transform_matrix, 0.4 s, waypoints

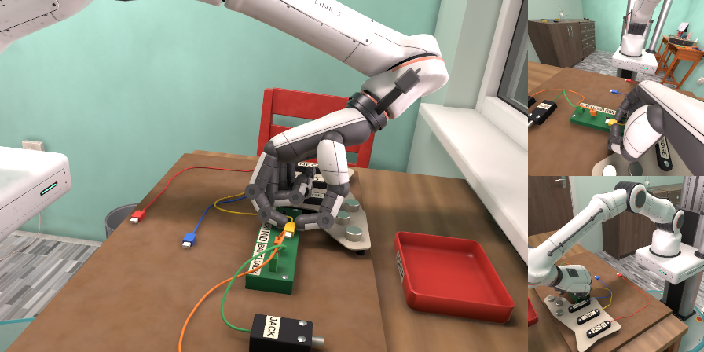R 618 11 798, -5 -46 -88, -100 7 1, 0, tips 24 51 154, 26 80 156, 9 62 95, -14 57 85, -30 57 77. Base. Camera 645 -515 1106, -12 91 -40, 99 15 6
matrix: -0.058 -0.997 -0.046 0.618 -0.883 0.073 -0.463 0.011 0.466 0.014 -0.885 0.798; gripper: 0.000; thumb: 0.024 0.051 0.154; index: 0.026 0.080 0.156; middle: 0.009 0.062 0.095; ring: -0.014 0.057 0.085; little: -0.030 0.057 0.077
base: 0.000 0.000 0.000

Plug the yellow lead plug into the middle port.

matrix: -0.146 -0.988 -0.050 0.614 -0.927 0.154 -0.342 0.012 0.346 -0.004 -0.938 0.813; thumb: 0.025 0.058 0.150; index: 0.027 0.073 0.153; middle: 0.009 0.063 0.090; ring: -0.014 0.058 0.081; little: -0.030 0.059 0.073
